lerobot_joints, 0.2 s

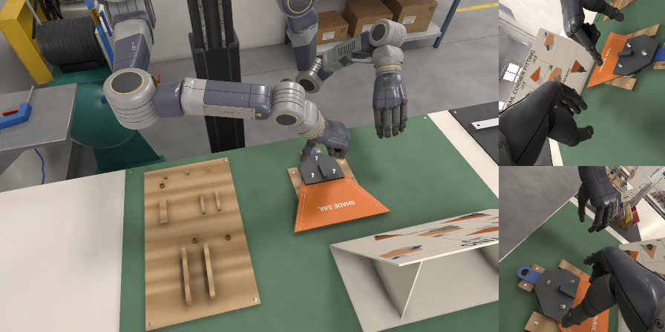R joints -4 84 -90 67 101 -51 -24, 438 203 90, -4 4 -100, 1 100 3, 71, tips 15 -12 123, 15 104 124, 6 44 74, -10 40 66, -21 39 59. L joints 89 20 -43 120 54 -92 -56, 400 377 96, 33 18 -93, -83 52 -20, 30, tips 15 -24 125, 21 -69 126, 4 -69 125, -12 -70 122, -27 -72 109. Torso joints 626. Base. Camera 909 -79 699, -61 11 -78, 22 98 -3
{"right_j1.pos": -4.0, "right_j2.pos": 84.1, "right_j3.pos": -90.4, "right_j4.pos": 67.1, "right_j5.pos": 101.2, "right_j6.pos": -51.2, "right_j7.pos": -23.5, "right_grip.pos": 74, "right_thumb_x.pos": 14.6, "right_thumb_y.pos": -12.3, "right_thumb_z.pos": 122.9, "right_index_x.pos": 15.4, "right_index_y.pos": 104.1, "right_index_z.pos": 124.3, "right_middle_x.pos": 6.1, "right_middle_y.pos": 43.5, "right_middle_z.pos": 74.3, "right_ring_x.pos": -9.9, "right_ring_y.pos": 40.1, "right_ring_z.pos": 66.1, "right_little_x.pos": -21.1, "right_little_y.pos": 39.0, "right_little_z.pos": 59.4, "left_j1.pos": 88.6, "left_j2.pos": 20.4, "left_j3.pos": -42.7, "left_j4.pos": 120.0, "left_j5.pos": 54.2, "left_j6.pos": -92.2, "left_j7.pos": -56.2, "left_grip.pos": 31, "left_thumb_x.pos": 14.6, "left_thumb_y.pos": -24.1, "left_thumb_z.pos": 124.8, "left_index_x.pos": 21.0, "left_index_y.pos": -69.2, "left_index_z.pos": 125.9, "left_middle_x.pos": 4.1, "left_middle_y.pos": -69.4, "left_middle_z.pos": 125.4, "left_ring_x.pos": -12.4, "left_ring_y.pos": -69.9, "left_ring_z.pos": 121.7, "left_little_x.pos": -27.1, "left_little_y.pos": -72.3, "left_little_z.pos": 109.2, "t1.pos": 625.8, "forward.pos": 0.0, "left.pos": 0.0, "turn_left.pos": 0.0}

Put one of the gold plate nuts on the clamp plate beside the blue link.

{"right_j1.pos": -0.4, "right_j2.pos": 85.6, "right_j3.pos": -93.2, "right_j4.pos": 72.7, "right_j5.pos": 99.7, "right_j6.pos": -47.6, "right_j7.pos": -19.8, "right_grip.pos": 65, "right_thumb_x.pos": 15.6, "right_thumb_y.pos": -0.8, "right_thumb_z.pos": 124.4, "right_index_x.pos": 15.4, "right_index_y.pos": 97.6, "right_index_z.pos": 125.3, "right_middle_x.pos": 5.8, "right_middle_y.pos": 43.9, "right_middle_z.pos": 74.4, "right_ring_x.pos": -9.9, "right_ring_y.pos": 40.0, "right_ring_z.pos": 65.9, "right_little_x.pos": -20.9, "right_little_y.pos": 38.9, "right_little_z.pos": 59.5, "left_j1.pos": 88.6, "left_j2.pos": 20.4, "left_j3.pos": -42.7, "left_j4.pos": 120.1, "left_j5.pos": 54.1, "left_j6.pos": -92.2, "left_j7.pos": -56.2, "left_grip.pos": 31, "left_thumb_x.pos": 14.8, "left_thumb_y.pos": -24.0, "left_thumb_z.pos": 124.8, "left_index_x.pos": 21.0, "left_index_y.pos": -69.0, "left_index_z.pos": 125.8, "left_middle_x.pos": 4.1, "left_middle_y.pos": -69.1, "left_middle_z.pos": 125.6, "left_ring_x.pos": -12.5, "left_ring_y.pos": -69.9, "left_ring_z.pos": 121.7, "left_little_x.pos": -27.1, "left_little_y.pos": -72.2, "left_little_z.pos": 109.2, "t1.pos": 626.0, "forward.pos": 0.0, "left.pos": 0.0, "turn_left.pos": 0.0}
